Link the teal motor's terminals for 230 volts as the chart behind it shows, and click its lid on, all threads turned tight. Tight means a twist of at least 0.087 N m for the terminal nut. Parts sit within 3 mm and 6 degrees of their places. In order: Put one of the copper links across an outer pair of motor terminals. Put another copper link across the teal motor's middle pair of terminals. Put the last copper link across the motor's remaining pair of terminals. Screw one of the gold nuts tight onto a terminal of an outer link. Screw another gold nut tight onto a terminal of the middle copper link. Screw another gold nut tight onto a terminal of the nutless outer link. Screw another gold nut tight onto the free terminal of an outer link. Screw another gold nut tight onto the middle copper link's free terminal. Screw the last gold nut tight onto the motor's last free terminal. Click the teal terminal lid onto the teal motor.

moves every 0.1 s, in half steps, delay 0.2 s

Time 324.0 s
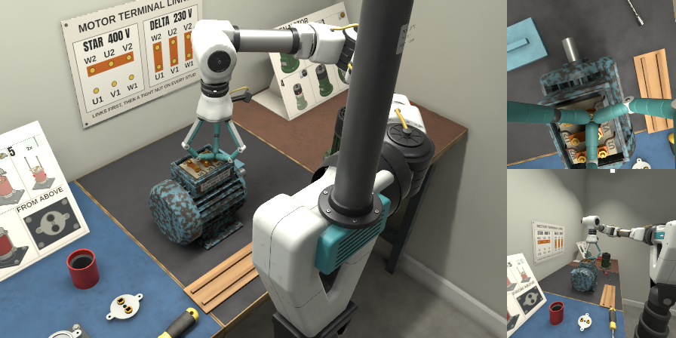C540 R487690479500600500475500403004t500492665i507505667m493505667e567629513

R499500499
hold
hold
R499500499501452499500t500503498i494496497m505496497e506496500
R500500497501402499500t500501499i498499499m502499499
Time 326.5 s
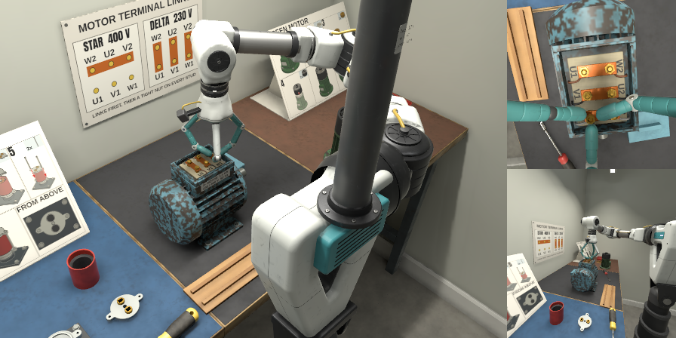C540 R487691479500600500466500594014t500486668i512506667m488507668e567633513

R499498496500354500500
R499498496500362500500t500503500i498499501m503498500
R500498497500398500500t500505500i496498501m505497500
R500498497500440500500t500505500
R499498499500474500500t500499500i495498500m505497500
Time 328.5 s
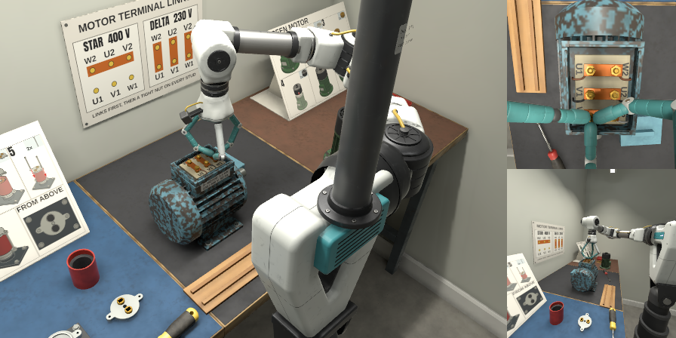C540 R487690480500600500496500600004t500492666i506505667m492503668e567632513

R500500494501646501500i494493495m510497494
R500498494503648500500
R497498494501648499500
R497500494500648500500e506494500
R497500494500646500500
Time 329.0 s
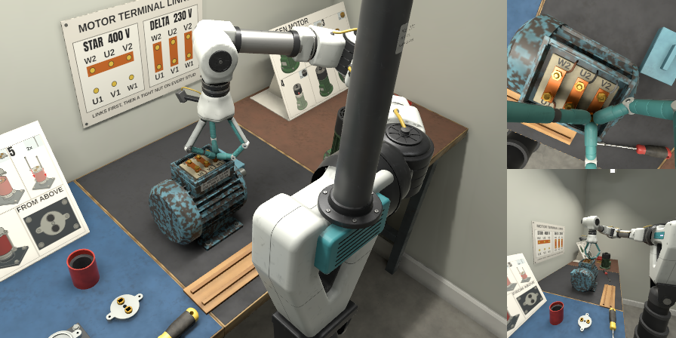C540 R487690480500600500588500548004t500492666i506506667m492504667e567632513

R497498494501646501500
R497498494501648499500
R496498496501648499500
R496498496500648500500e506496500
R497500497500646500500
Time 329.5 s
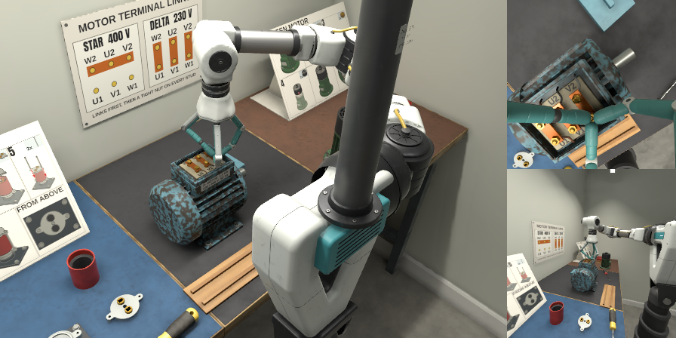C540 R487691479500600500582500443004t500493666i507506667m493504667e567631513

R497500497500646500500
R497500497500648500500
R497500497500648500500i493492495m510497495e504494499
R497498497500640500500
R497498497501598499500
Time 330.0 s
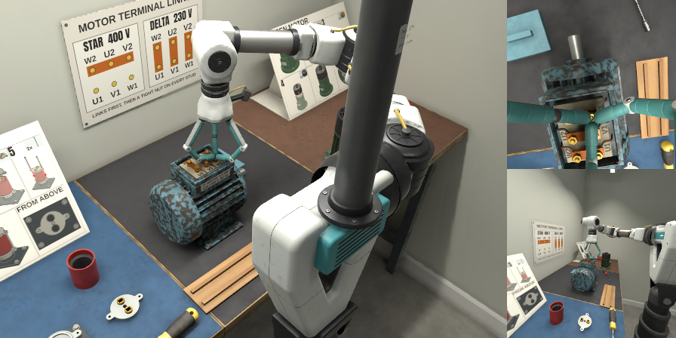C540 R487691479500600500485500401004t500492666i507505667m493504667e568630513

hold
R500500497500516500500
hold
hold
R500498497500452500500t500504498i494495497m507498497
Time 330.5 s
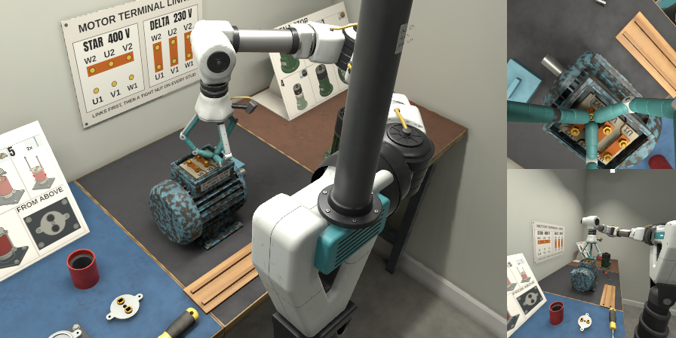C540 R487691479500600500445500416004t500492666i508505667m493504667e568629513

R500498497501402499500t500501499i498498499m502499499
R500498497501366499500t500499500i501500500m499500500e507506501
R500498497500356500500t500498500i501501500m499501500
R501498499500354500500t500497500i502501500m498501500
R501498499500354500500t500497500i502501500m497502500
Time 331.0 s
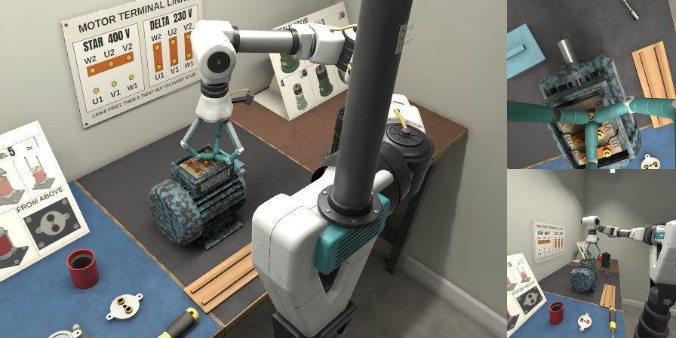C540 R487690479500600500509500400005t500491666i509505667m493504667e567629513

R500498497500354500500i503501500e506502500
R500498497500354500500i502501500m497502500
R500498497500354500500t500499501m498501500
R500498497500356500500
R500498497500356500500t500499501
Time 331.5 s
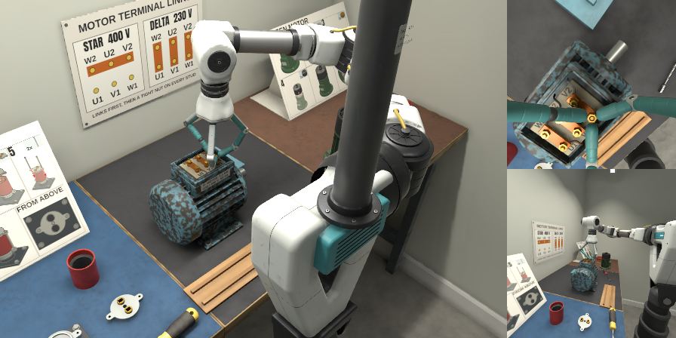C540 R487691479500600500593500463013t500488666i512507667m489507667e568630513

R500498497500354500500e506506500
R500498497500354500500
R500498497500354500500
R500498497500354500500e506504500
R499498499500354500500
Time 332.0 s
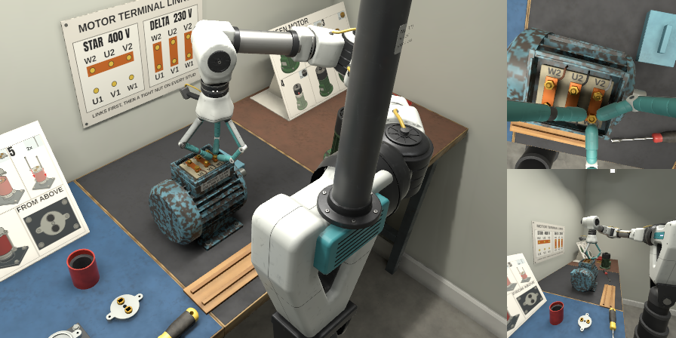C540 R487691479500600500576500565014t500487667i512507667m489507667e567632513

R499498499500354500500
R499498499500354500500
R497498497500354500500e506502500
R499498496500354500500
R499498496500354500500
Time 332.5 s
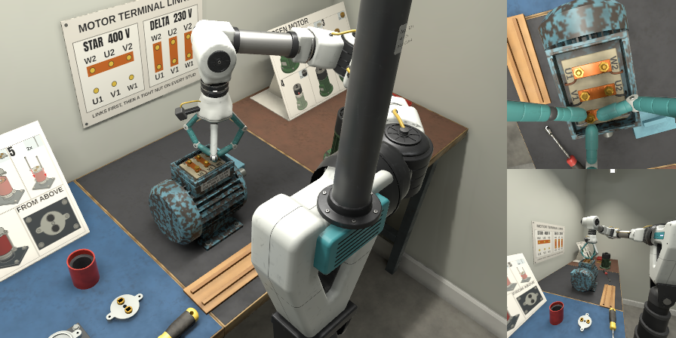C540 R487691480500600500476500597014t500487667i512507667m489507667e567633513

R500498497500354500500
R500498497500356500500
R500498497500362500500t500502500i498499500m502499500
R499498496500398500500t500504500i496497500m504497500e503502500
R499498496501438499500t500504500
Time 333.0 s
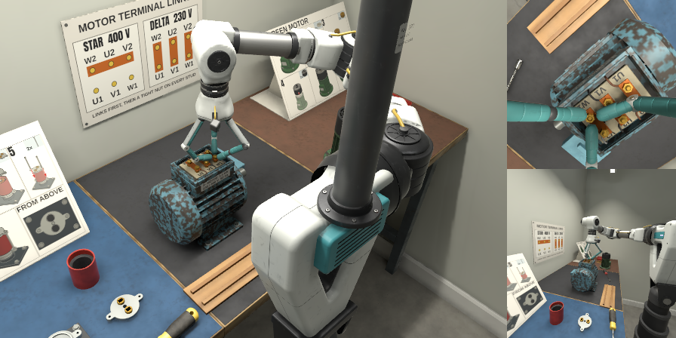C540 R487691479500600500403500524013t500487667i511507667m489507667e567634513

Rt500499500i496497500m504497500
Ri496498500m500501500
R500500497500498500500t500503498i498499498m503499498
Rt500506497i497499497m504498497
Rt500505498
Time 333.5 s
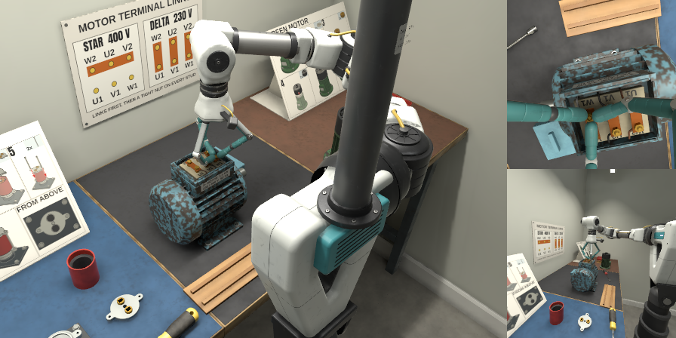C540 R486691479500600500400500497005t500490666i507504667m493505667e566633513

R500500497500508500500i496497497m504496497
R500498497500548500500t500504499i495497497m505496497
R500500497500594500500i494496496m506495496
R500500497500626500500t500505498i493496496m507495496e508496500
R501500499500638500500i493495496m508494495
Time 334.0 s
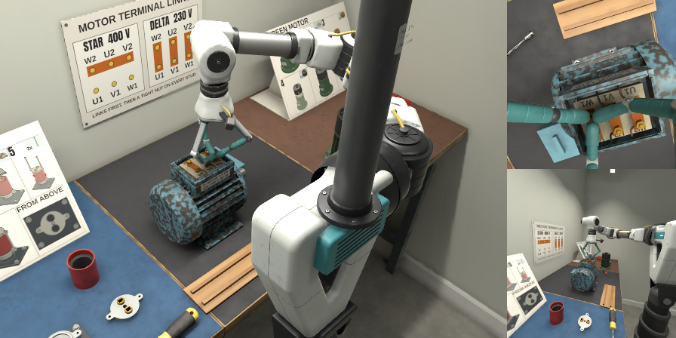C540 R487691479500600500402500521005t500491666i507505667m493505667e567634513

R501500499501642501500
R500500497501642501500
R501500496500642500500
R501500496500642500500e508496500
R501500496500642500500
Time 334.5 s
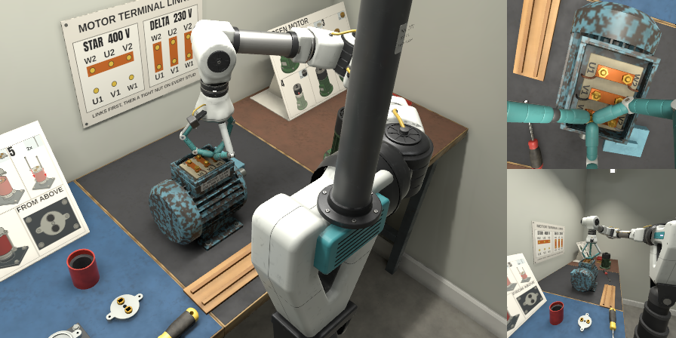C540 R487691480500600500470500595005t500491666i507505667m492505667e567633513

R500500494501642501500
R500500494501642501500
R500500494500642500500
R499500493500642500500e506496500
R499500493500640500500
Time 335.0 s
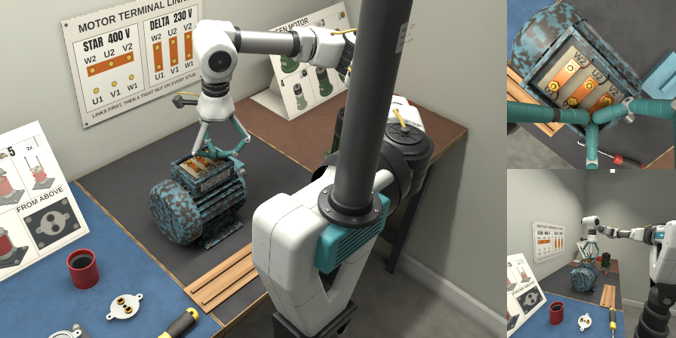C540 R487691480500600500569500572005t500491666i507505667m492505667e568632513

R497500494501640499500
R496500493501642499500
R496500493501642499500
R494500494501642501500e506494500
R496500496500642500500e508492500
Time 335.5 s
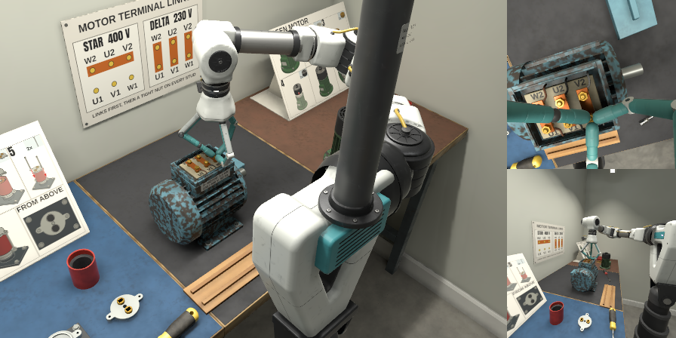C540 R487691479500600500593500464005t500492666i507505667m493506667e568631513

R496500496500634500500
R496500496500594500500
R496500496500548500500t500505498i493494496m509495495
hold
hold
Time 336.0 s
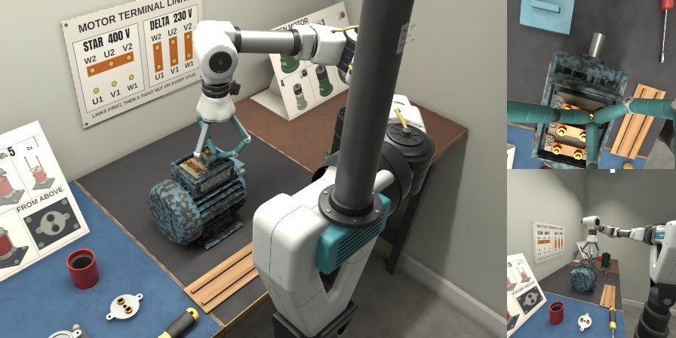C540 R487691479500600500546500411004t500492666i507505667m493505667e568630513

R497500497501500499500
hold
hold
R497498497500452500500t500504498i495495497m507496496
R497498497500404500500t500501499i498498499m502499499
